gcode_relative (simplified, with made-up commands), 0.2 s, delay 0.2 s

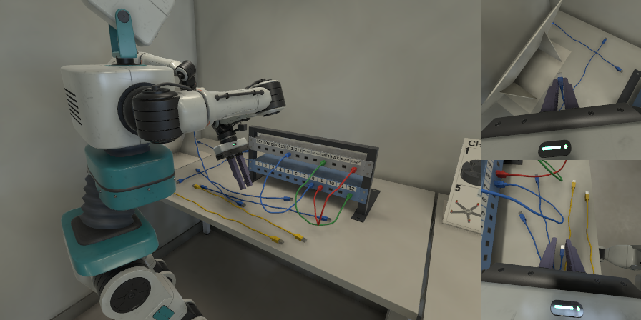R 409 -75 87, 6 -50 -86, -99 -11 0, 23. L 429 331 250, 28 41 -87, 82 -57 0, 13. Base. Camera -152 -754 530, 58 73 -36, 78 -62 0

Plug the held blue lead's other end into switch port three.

T1 G91 G1 X-5.2 Y7.8 Z-14.2 A0.0 B0.0 C0.3 S23.1
T2 G91 G1 X0.0 Y0.3 Z0.0 A0.0 B0.0 C0.0 S0.3
